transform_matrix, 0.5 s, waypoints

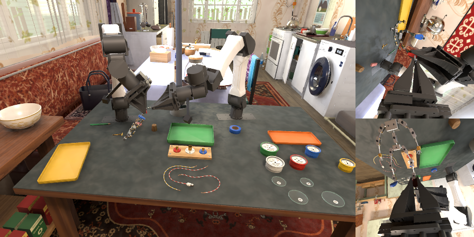R 327 -157 179, 1 64 -77, -100 6 3, 12. L 332 -114 193, -5 -97 -23, 19 -24 95, 5. Camera 1042 -73 527, -88 6 -47, 6 100 1
right matrix: -0.065 -0.998 0.014 0.327 -0.766 0.059 0.640 -0.157 -0.639 0.031 -0.768 0.179; gripper: 0.012
left matrix: 0.981 0.188 -0.053 0.332 -0.007 -0.240 -0.971 -0.114 -0.196 0.952 -0.235 0.193; gripper: 0.005

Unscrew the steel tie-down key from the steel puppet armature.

right matrix: -0.065 -0.998 0.014 0.327 -0.767 0.059 0.639 -0.157 -0.638 0.031 -0.769 0.179; gripper: 0.002
left matrix: 0.436 0.898 -0.062 0.330 0.186 -0.157 -0.970 -0.114 -0.881 0.411 -0.236 0.191; gripper: 0.002
